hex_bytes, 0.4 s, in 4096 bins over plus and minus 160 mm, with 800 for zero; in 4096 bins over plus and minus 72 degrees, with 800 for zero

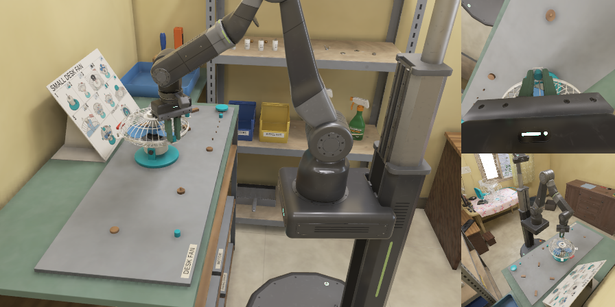R -165 581 1090, 0 100 0, -80 0 -60, 15. Base. Camera 1578, 1 51 86, 100 -1 0

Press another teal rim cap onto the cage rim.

8017FC7FD801805800C16800800800
